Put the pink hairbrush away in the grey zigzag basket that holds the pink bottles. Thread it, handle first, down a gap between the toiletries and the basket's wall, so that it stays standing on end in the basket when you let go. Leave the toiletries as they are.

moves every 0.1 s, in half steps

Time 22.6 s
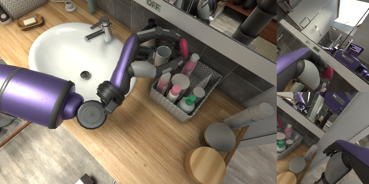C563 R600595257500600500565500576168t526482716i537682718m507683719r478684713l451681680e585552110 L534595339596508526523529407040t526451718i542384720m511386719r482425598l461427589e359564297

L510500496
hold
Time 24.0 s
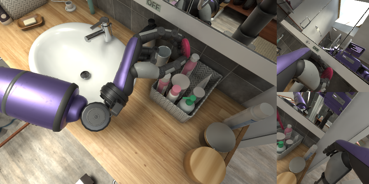C563 R600595257500600500565500576168t526482716i537682718m507683719r478684713l451681680e585552110 L536595339596507528525529408040t526451718i542384720m511386719r482425598l461427589e362566296

Le501558468
L496500498500500498500e503560464
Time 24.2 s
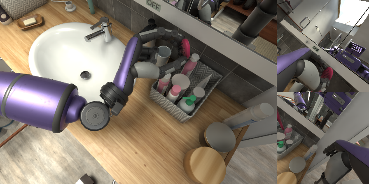C563 R600595257500600500565500576168t526482716i537682718m507683719r478684713l451681680e585552110 L536595339596508528525529407040t526451718i542384720m511386719r482425598l461427589e359572293

Le505560462
Le507560460
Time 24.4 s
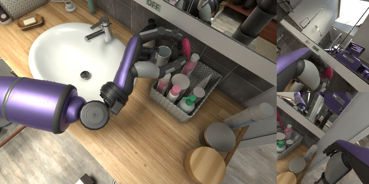C563 R600595257500600500565500576168t526482716i537682718m507683719r478684713l451681680e585552110 L536595339596508528524529407040t526451718i542384720m511386719r482425598l461427589e358577290

L496498496e512560458
Le514558456
